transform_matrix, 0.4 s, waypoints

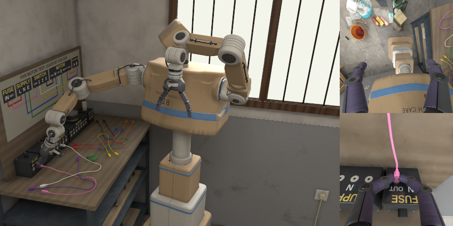R 405 -620 50, 11 -45 -89, 97 23 0, 5, tips 0 -10 144, 0 11 144. L 276 70 452, 0 0 -100, 0 -100 0, 126, tips 0 75 146, 0 -74 147. Base. Camera 1459 610 981, -84 -39 -38, -44 90 3
right matrix: -0.205 0.973 0.109 0.405 0.862 0.233 -0.451 -0.620 -0.464 0.002 -0.886 0.050; gripper: 0.005; thumb: 0.000 -0.010 0.144; index: 0.000 0.011 0.144
left matrix: 1.000 0.001 -0.004 0.276 0.001 -1.000 0.000 0.070 -0.004 0.000 -1.000 0.452; gripper: 0.126; thumb: 0.000 0.075 0.146; index: 0.000 -0.074 0.147
base: 0.000 0.000 0.000

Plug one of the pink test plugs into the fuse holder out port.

right matrix: -0.202 0.973 0.109 0.405 0.861 0.230 -0.454 -0.618 -0.467 0.002 -0.884 0.049; gripper: 0.000; thumb: 0.000 0.018 0.127; index: 0.000 -0.030 0.116
left matrix: 1.000 0.001 -0.003 0.275 0.001 -1.000 0.001 0.069 -0.003 -0.001 -1.000 0.452
